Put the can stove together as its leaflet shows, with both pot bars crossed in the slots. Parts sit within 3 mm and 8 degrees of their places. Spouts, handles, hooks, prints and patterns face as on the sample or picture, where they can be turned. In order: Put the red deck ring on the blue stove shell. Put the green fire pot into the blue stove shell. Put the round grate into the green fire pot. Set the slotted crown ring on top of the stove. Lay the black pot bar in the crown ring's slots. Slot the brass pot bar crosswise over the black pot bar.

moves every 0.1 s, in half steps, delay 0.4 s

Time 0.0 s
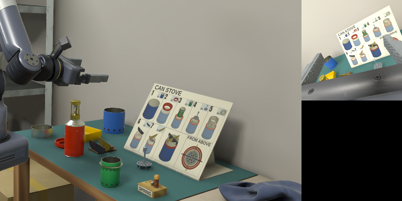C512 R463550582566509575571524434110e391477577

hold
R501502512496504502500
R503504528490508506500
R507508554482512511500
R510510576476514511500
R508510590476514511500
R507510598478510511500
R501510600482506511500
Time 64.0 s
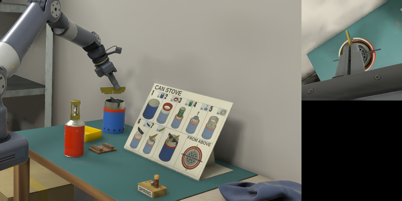C512 R472593741550584521539500408002e409511658

R502514498
R500514498
R500512498
R500512498
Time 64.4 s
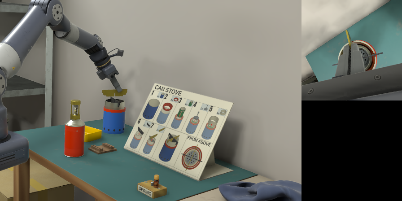C512 R474597743550584521539500408002e411515659

R500512498
R500514498
R500514498
R500514496
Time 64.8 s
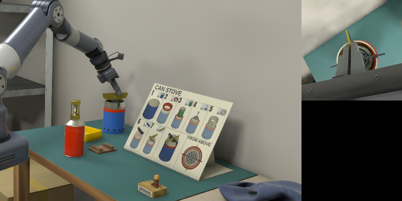C512 R474600743550584521539500408002e412516660

R500512496
R500512498
R500512498
hold
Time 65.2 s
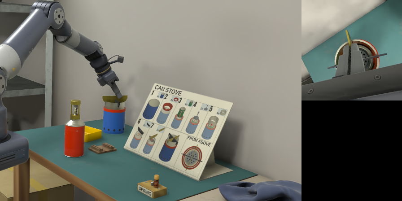C512 R474604743550584521539500408002e412517661

hold
hold
R500500498500500500512
hold
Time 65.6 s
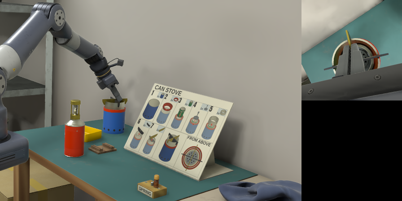C512 R474607743550584521539500408002e412518662

R500498498
hold
hold
hold
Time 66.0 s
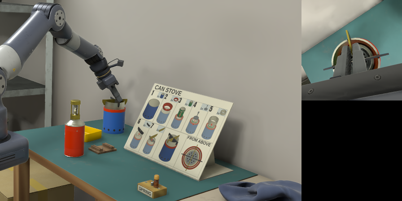C512 R474607743550584521539500408011e412519662

hold
R500484498
R500466496
R498442494
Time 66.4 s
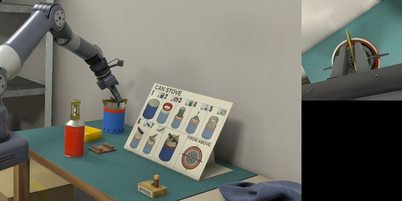C512 R474607743550584521539500408014e412519662

R496426490
R487420477
R480424463
R478438461
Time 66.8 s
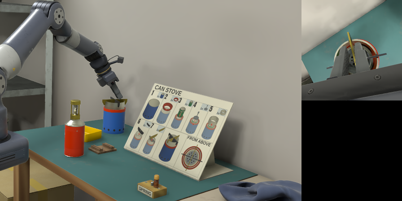C512 R474602742550584521539500408014e412517661

R480458467
R489480480
hold
hold
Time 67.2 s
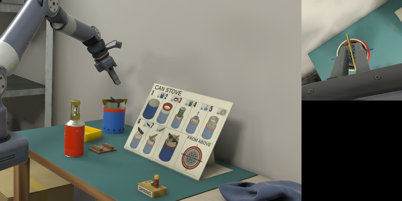C512 R470584736550584522539500408014e407504652

hold
hold
hold
hold
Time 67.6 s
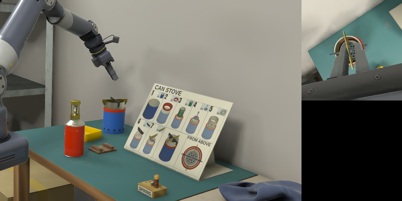C512 R469582734550584521539500408014e406501650

hold
hold
hold
hold
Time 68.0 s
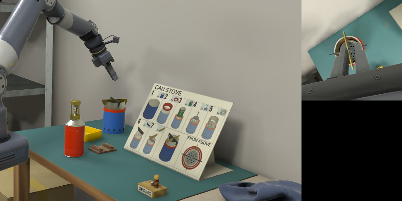C512 R469582734550584521539500408014e406502650

hold
hold
hold
hold
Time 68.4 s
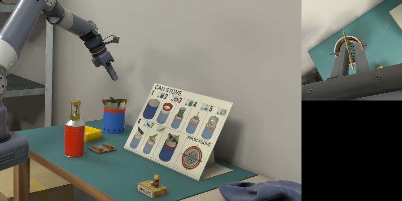C512 R469582734550584521539500408014e406502650

done
